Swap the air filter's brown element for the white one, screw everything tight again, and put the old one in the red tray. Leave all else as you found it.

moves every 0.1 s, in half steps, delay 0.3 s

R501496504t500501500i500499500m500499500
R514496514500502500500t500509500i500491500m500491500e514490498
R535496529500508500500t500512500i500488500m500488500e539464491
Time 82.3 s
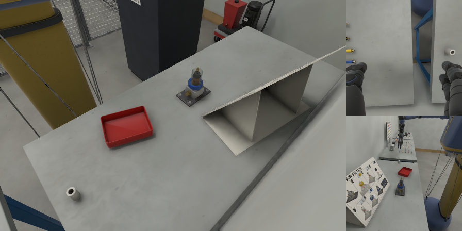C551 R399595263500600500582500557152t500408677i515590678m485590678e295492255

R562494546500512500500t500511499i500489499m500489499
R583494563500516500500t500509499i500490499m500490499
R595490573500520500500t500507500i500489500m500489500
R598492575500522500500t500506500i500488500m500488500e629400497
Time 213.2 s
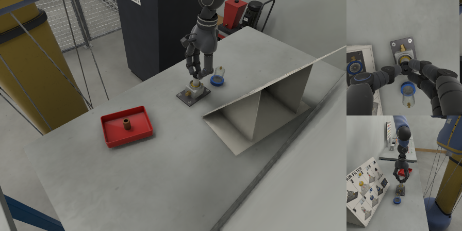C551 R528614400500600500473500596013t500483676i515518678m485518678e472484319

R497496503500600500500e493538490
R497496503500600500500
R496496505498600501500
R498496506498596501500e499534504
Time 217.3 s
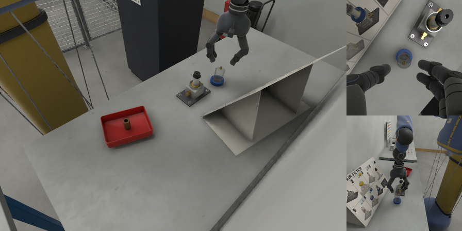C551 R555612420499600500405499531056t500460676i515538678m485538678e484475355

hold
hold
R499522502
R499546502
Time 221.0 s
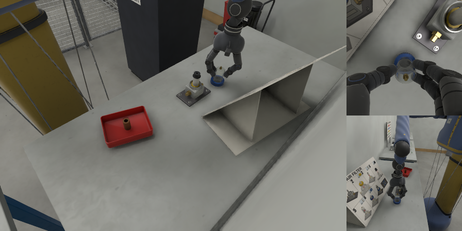C551 R555627420500600500405500530030t500474676i515526678m485526678e484490355

R487430494500416500500
R480428490500406500500e495406503
R473430484500404500500e490400499
R468436482499404502500
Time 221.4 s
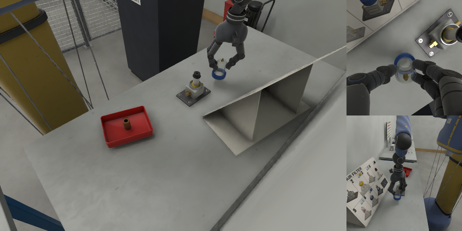C551 R554615419500600500400500490030t500474676i515526678m485526678e484476353

R461442476499404502500
R454446472501404502500
R449452469501402502500
R445460465500402500500
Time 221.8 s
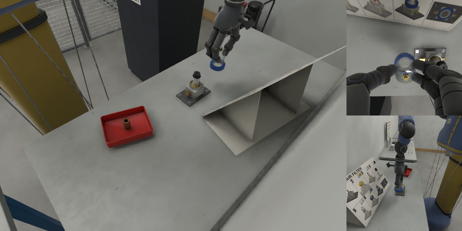C551 R548601415500600499432500426030t500474676i515526678m485526678e481453352

R444472465500404500500
R442482464501406502500e475436499
R447498468501414502500e483466487
R461512476499428502500e496516457
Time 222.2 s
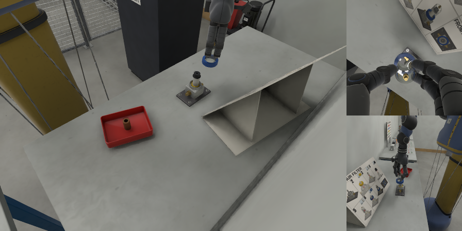C551 R537593407501600499499499400030t500474676i515526678m485526678e474435349

R475524485499448502500e505550445
R490526493499466502500e509558455
R496518499500480500500e507542475
Re503520488
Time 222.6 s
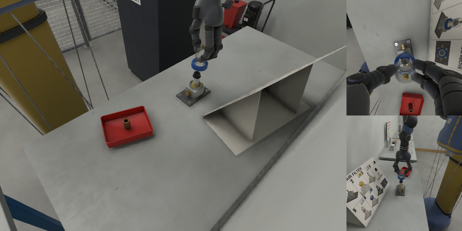C551 R528595402500600500551500414030t500474676i515526678m485526678e472434342

R498498506
hold
hold
R499498502
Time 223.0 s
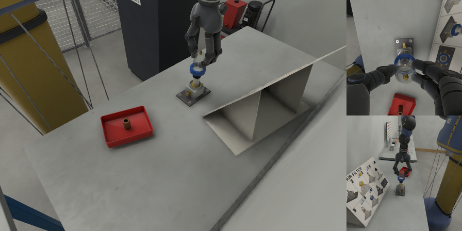C551 R527598401500600500559500419030t500474676i515526678m485526678e473439339

hold
R499498502
hold
R499498504
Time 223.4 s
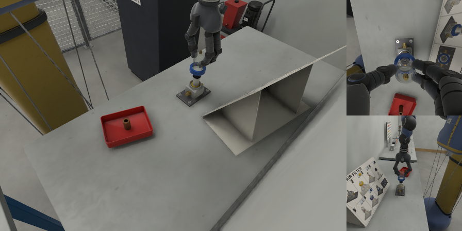C551 R527598401500600500559500419030t500474676i515526678m485526678e473439339

hold
hold
R499514502e507534490
R501532502e512560481
R499542502e513560485
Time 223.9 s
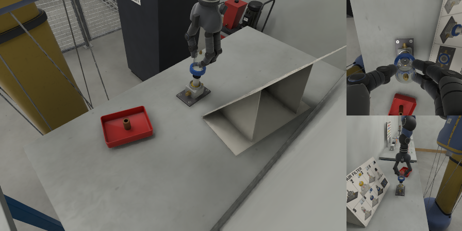C551 R528598402500600500559500419030t500474676i515526678m485526678e473439339

R499542502
R499540502
R497536503
R497520503
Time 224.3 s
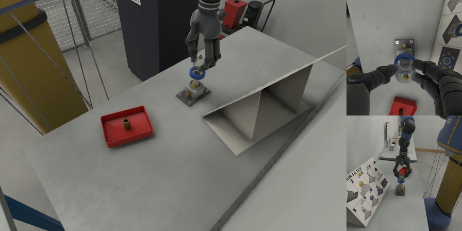C551 R528605401500600500559500419030t500474676i515526678m485526678e475450336

hold
R499498502
hold
hold
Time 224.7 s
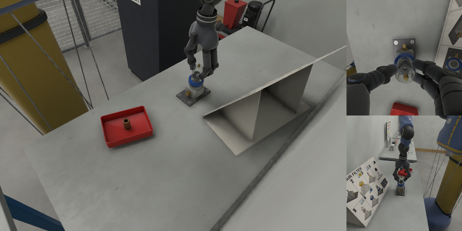C551 R528612402500600500559500419030t500474676i515526678m485526678e476453337

R498500501
R497504503
R497508503
R499508502
R499508502
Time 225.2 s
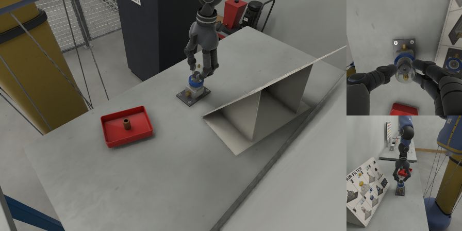C551 R528613402500600500559500419030t500474676i515526678m485526678e477454337

R499510502
R499508502
R499504502
hold
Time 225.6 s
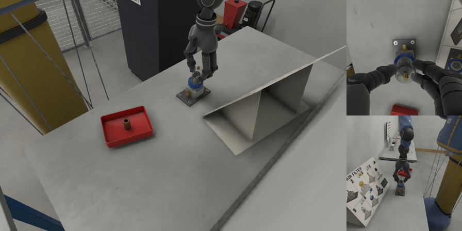C551 R528615402500600500559500419030t500473676i515526678m485526678e477456337

hold
Rt500511497i500490497m500491497
R499500502t500504499i500497499m500497499
Rt500499500i500501500m500501500
Rt500498500i500502500m500502500
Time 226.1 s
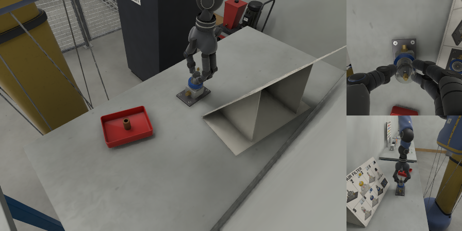C551 R528616402500600500559500419030t500473676i515526678m485526678e477457337

Rt500497500i500504500m500503500
R499500502500502500500t500496500i500504500m500504500
Rt500488500i500512500m500512500
Rt500485500i500515500m500515500
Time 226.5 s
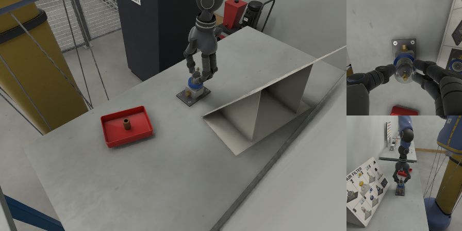C551 R528616402500600500559500419035t500470676i515528678m485528678e477457337

Rm500513500
R497498503
R498508501
R498520501500498500500
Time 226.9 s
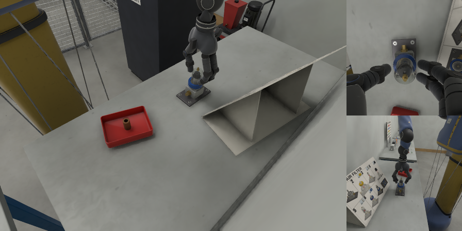C551 R528616402500600500558500419063t500457676i515541678m485541678e477457337

R499526502
R499524502
R499524502e504528499
R498522501e504536495
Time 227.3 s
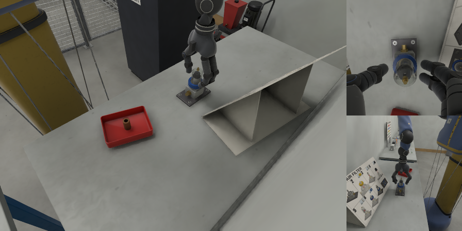C551 R528620401500600500559500419067t500455676i515544678m485544678e478460338

R498512501e502526494
Re501516496
R499496502
hold
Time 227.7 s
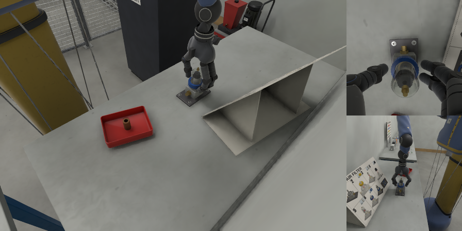C551 R528625401500600500559500419067t500454676i515544678m485544678e479465337

Rt500504500i500496500m500496500
Rt500505500i500495500m500495500
Rt500505500
Rt500505500i500495500m500495500
R499498502500502500500t500505500i500495500m500495500
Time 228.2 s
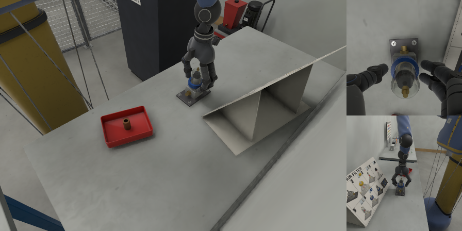C551 R528625401500600500559500419064t500456676i515542678m485543678e478465336

Rt500505500i500495500m500495500
R498498501500502500500t500500501i500495500m500495500
Rt500503500i500498500m500498500
R499498504498502499500t500512497i500492498m500492498
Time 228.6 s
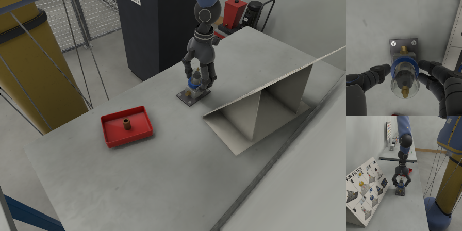C551 R528625401500600500558500419053t500462677i515537678m485537678e478466336

Rt500521494i500486497m500486497
R499498504500510500500t500523493i500484496m500484496
R499498502500546500500i500482496m500482496
R499498502500584500500
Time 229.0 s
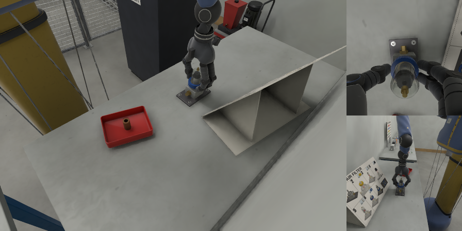C551 R528625401500600500557500418050t500463677i515535678m485536678e479466337

R499498502500600500500
R499498502500604500500
R499498502500604500500
R499498502500606500500
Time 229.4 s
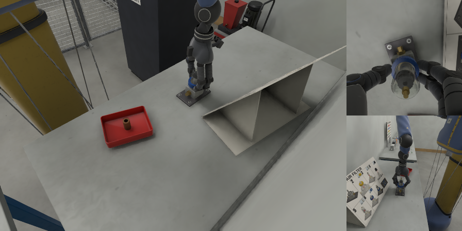C551 R528625401500600500517500402049t500464676i515535678m485535678e477473331

R499498502500604500500e493548479
R499498502500604500500
R499498504500602500500
R499498502500600500500
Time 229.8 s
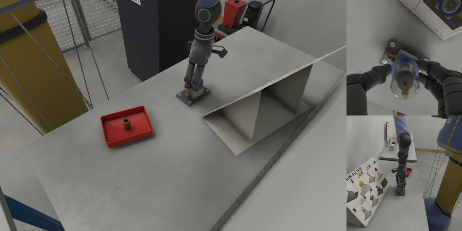C551 R528625401500600500442500418049t500464676i515535678m485535678e475484324

R499498502500598500500
R499498502498598499500
R499498504498600499500e490540491
R499498504500600500500
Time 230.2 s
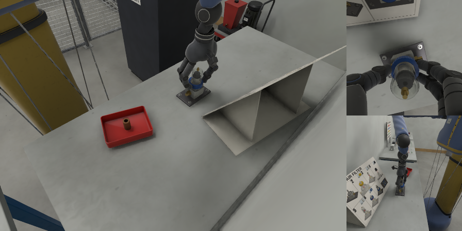C551 R528625401500600500402500482049t500464676i515535678m485535678e472495320

R499498502500600500500
R499498502500600500500
R499498502498600499500e492536498
R499498502498600499500
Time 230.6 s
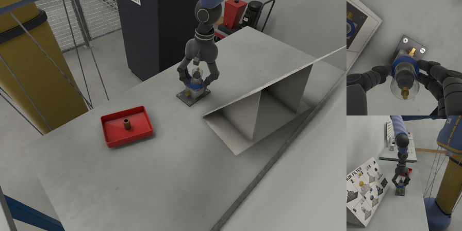C551 R528625401500600500416500554049t500464676i515535678m485535678e470504318

R499498504500600500500
R499498502500598500500
R499498502498598499500e493530502
R499498502498600499500
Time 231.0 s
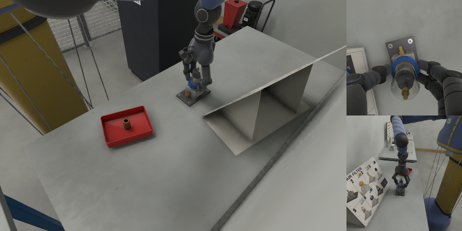C551 R528625401500600500476500597049t500464676i515535678m485535678e468512316

R499498502500598500500
R499498502500594500500
R499498502500592500500e499506502
R499498502500588500500e508482502
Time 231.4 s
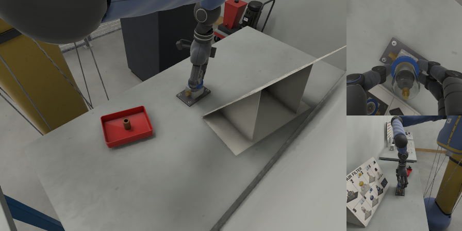C551 R527625401500600500548500588049t500464676i515535678m485535678e466519316

R499498502499590502500
R499498502499594502500
R500498500498580499500
R500498500498542499500
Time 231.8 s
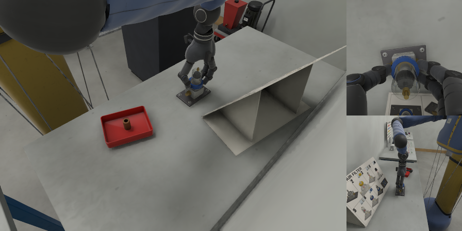C551 R527625401500600500593500537049t500464676i515535678m485535678e466520316

R500498500500512500500
hold
hold
Rt500514497i500490498m500490498e506480500
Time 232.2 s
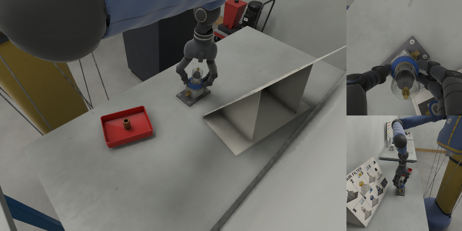C551 R527625401500600500600500492049t500464676i515534678m485535678e465523316

Rt500502500i500498500m500498500
Rt500499500i500501500m500501500e508474500
R498498499500496500500t500498500i500503500m500503500
R498498499500494500500t500497500i500504500m500504500
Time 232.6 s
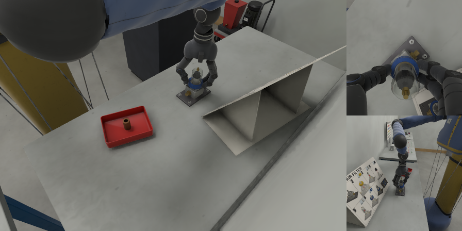C551 R527625401500600500600500492049t500463677i515535678m485535678e465521316

R498500501500488500500t500495500i500507500m500506500e499506502
R499498502498456499500t500495500i500506500
R499498504498422499500t500497500i500504500
R499496504500408500500
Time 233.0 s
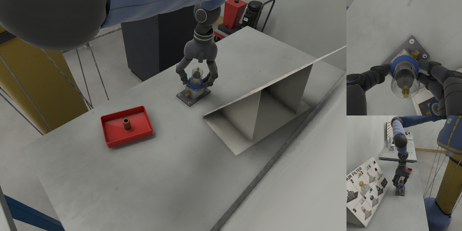C551 R527625400500600500600500495056t500460677i515538678m485538678e466518316

R499498502500404500500
R499498502500404500500
R499498502500402500500e511466505
R501496502500400500500
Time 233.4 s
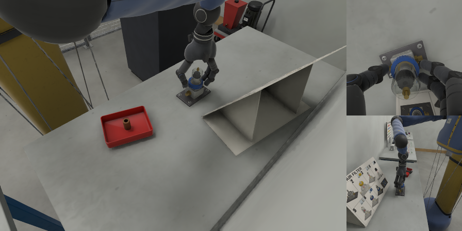C551 R527625401500600500587500549064t500456677i515543678m485542678e467514316

R501496504500400500500
R499498504500400500500
R499498502500400500500e512460510
R501496504500400500500
